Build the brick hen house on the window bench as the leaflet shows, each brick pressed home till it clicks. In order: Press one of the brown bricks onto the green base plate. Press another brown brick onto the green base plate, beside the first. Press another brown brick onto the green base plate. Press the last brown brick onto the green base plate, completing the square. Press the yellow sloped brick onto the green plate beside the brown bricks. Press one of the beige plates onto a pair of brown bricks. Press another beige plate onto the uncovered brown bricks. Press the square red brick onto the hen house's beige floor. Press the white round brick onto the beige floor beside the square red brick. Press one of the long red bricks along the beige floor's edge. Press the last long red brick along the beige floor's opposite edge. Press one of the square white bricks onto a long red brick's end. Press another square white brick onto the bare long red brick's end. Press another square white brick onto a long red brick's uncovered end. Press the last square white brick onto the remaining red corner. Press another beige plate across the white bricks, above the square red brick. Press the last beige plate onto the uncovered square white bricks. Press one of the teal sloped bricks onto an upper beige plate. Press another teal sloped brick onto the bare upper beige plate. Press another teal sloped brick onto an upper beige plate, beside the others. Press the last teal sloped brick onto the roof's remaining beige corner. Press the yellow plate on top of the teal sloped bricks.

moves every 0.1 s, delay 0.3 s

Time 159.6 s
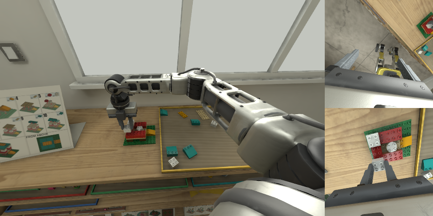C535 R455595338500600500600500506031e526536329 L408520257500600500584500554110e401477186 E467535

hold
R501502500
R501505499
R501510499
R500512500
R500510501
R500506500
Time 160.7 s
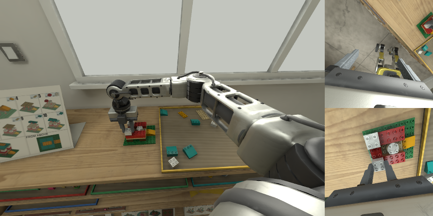C535 R455600338500600500600500507031e526539329 L408520257500600500584500554110e401477186 E467535

R498501499
R499501497
R501502497
R503502499
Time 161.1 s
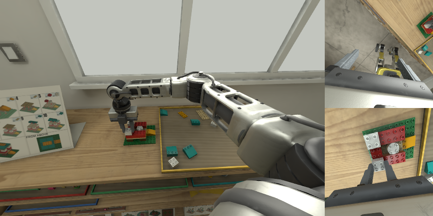C535 R455600338500600500600500506031e526539329 L408520257500600500584500554110e401477186 E467535

R502502501
hold
R500505501
R499508501
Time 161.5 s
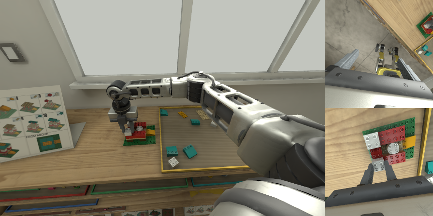C535 R455600338500600500600500507031e527539329 L408520257500600500584500554110e401477186 E467535

R499511501
R500512501
R500511500
hold
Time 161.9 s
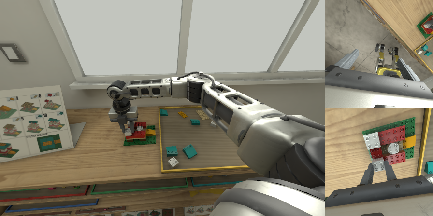C535 R455601338500600500600500507031e526540329 L408520257500600500584500554110e401477187 E467535

hold
R500507500
R500502500
R500499500
R500497500
hold
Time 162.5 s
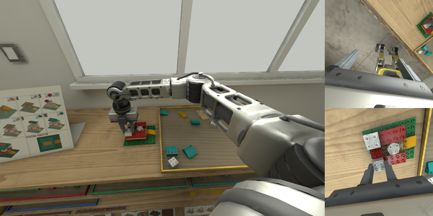C535 R455601338500600500600500507031e526539329 L408520257500600500584500554110e401477186 E467535

hold
hold
R500500501
R500502500500500500514
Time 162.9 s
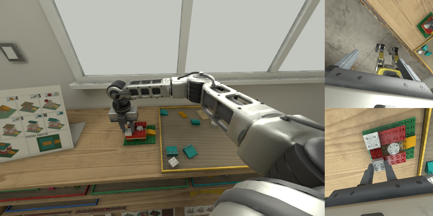C535 R455600338500600500600500507031e526539329 L408520257500600500584500554110e401477186 E467535

R500502500500500500512
hold
hold
hold
hold
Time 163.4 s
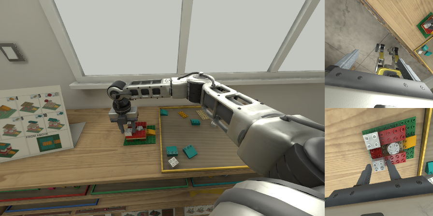C535 R455601338500600500600500506045e526539329 L408520257500600500584500554110e401477186 E467535

hold
hold
R500492499
R502483498
R510477494500498500500
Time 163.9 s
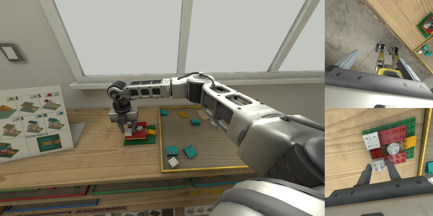C535 R455601338500600500600500506043e526539329 L408520257500600500584500554110e401477186 E467535

R520477489500496500506
R532485481500493500500
R541495475500489500500
R545505472500487499500
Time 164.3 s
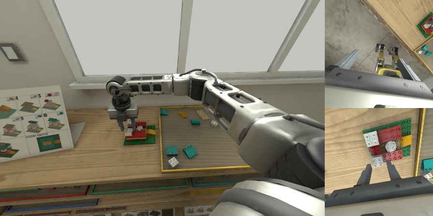C535 R458593336500600500600500509045e532535330 L408520257500600500584500554110e401477186 E467535

R546511472500486499500
R545515472499485499500
R544517473499484500500e540505492
R544516473499485500500e541502490
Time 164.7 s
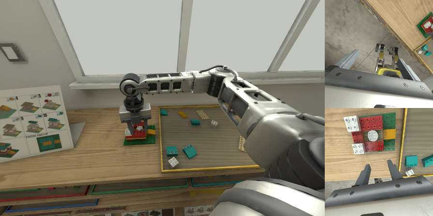C535 R475592325500600501597500525049e550536330 L408520257500600500584500554110e401477186 E467535

R543513473500486500500
R538511476500489499500
R532510481499492499500
R522511487499494499500
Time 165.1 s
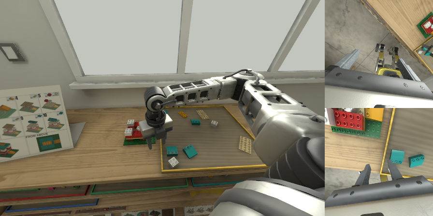C535 R495597313499600500589500546049e568536325 L408519257500600500584500554110e401477186 E467535

R513512492500496499500
R506507496
R502502499
hold
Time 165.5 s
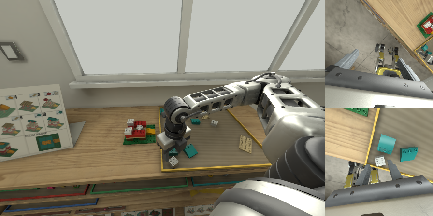C535 R507602305500600500583500556049e577538321 L408518257500600500584500554110e401477186 E467535

hold
hold
R498506501
R498511501
R499512501
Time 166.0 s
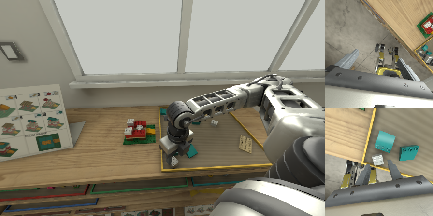C535 R508603305500600500582499557049e577538321 L408518257500600500584500554110e401477186 E467535

R500511500500500501500
R499510500
R500508500
hold
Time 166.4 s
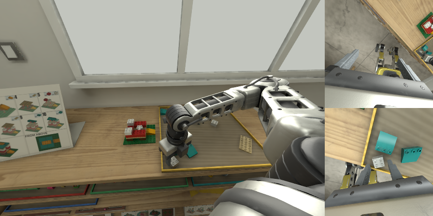C535 R507607305500600500582500557049e576540321 L408518257500600500584500554110e401477186 E467535

R500501500
R500500500500500500460
R500500500500500500460
R500500500500500500460
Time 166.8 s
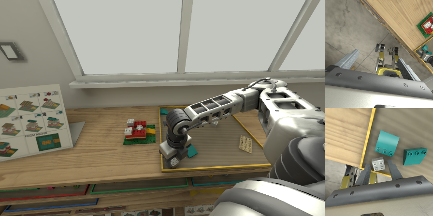C535 R507610305500600500582500557049e576541321 L408518257500600500584500554110e401477186 E467535

hold
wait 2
R500492500
R499482502
R493475509500502500500
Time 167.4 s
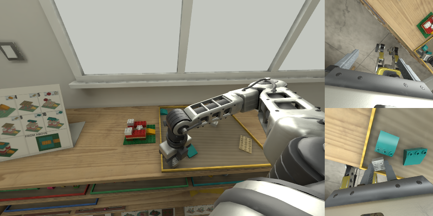C535 R507610305500600500582500557031e576541321 L408518257500600500584500554110e401477186 E467535

R487474517500505500500
R479479528500508499500e482490509
R472484537500510499500e475491512
R468487541500513500500e472493512
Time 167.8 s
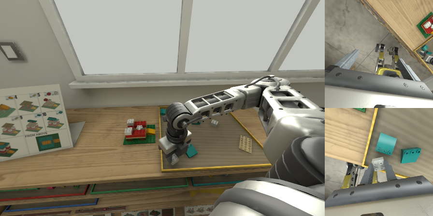C535 R505602308499600500584500555031e575538322 L408518257500600500584500554110e401477187 E467535

R468486542500514501500e472495511
R469484542500515501500e470495509
R469485541500515500500e468495508
R468489541501514500500e465496507
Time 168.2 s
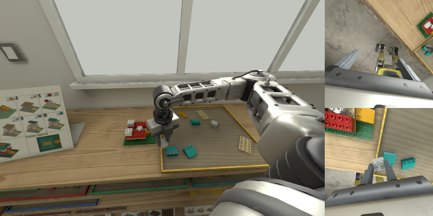C535 R493595324500600500592500540031e563535327 L408520257500600500584500554110e401477186 E467535

R469494541501513500500e465497505
R473499537501511500500e468499503
R478503530501509501500e471501502
R485506520501506501500
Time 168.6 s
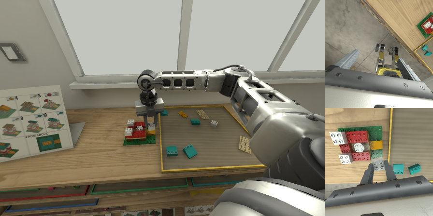C535 R479590342500600499598500519031e548534330 L408519257500600500584500554110e401477186 E467535

R491508512501503500500
R496507506
R498504503
hold
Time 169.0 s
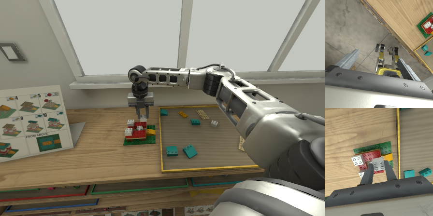C535 R471591354500600499600500507031e539535331 L408520257500600500584500554110e401477186 E467535

hold
hold
hold
hold
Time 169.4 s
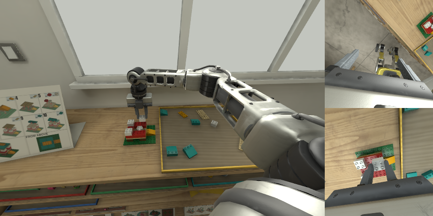C535 R470593355500600500600500507031e538535331 L408520257500600500584500554110e401477186 E467535

R500503500
R500506501501500500500
R500512501
R499515500
R499512500
R500507500
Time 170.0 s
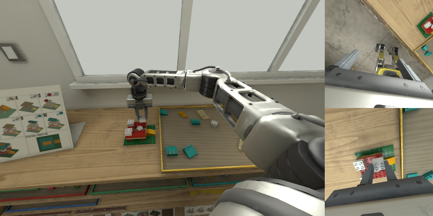C535 R470595355500600501600500507031e538536331 L408520257500600500584500554110e401477186 E467535

R499503500
R499501501
R499501500
R499501498
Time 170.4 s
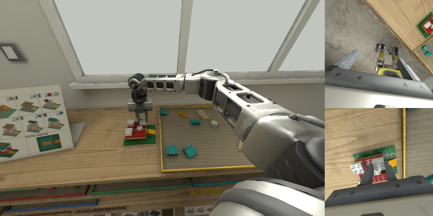C535 R470599355500600501600500507031e538538331 L408520257500600500584500554110e401477186 E467535

R501502498
R502502499
R503502501
R502502502
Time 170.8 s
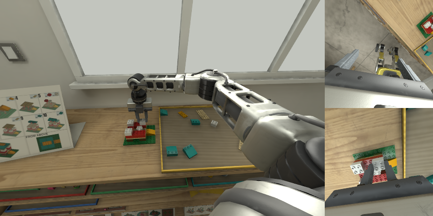C535 R470599355500600501600500507031e538538331 L408520257500600500584500554110e401477186 E467535

R500502502
R499502501
R499505500
R500508499
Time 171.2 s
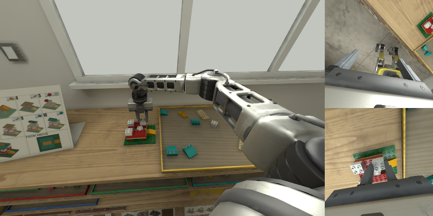C535 R470599355500600501600500507031e538538331 L408520257500600500584500554110e401477186 E467535

R500511499
R500512500
R500511499
hold
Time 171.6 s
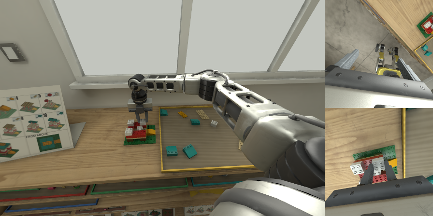C535 R470600355500600502600500507031e538538331 L408520257500600500584500554110e401477187 E467535

hold
R500507499
R500503499
R500500499
R500497499
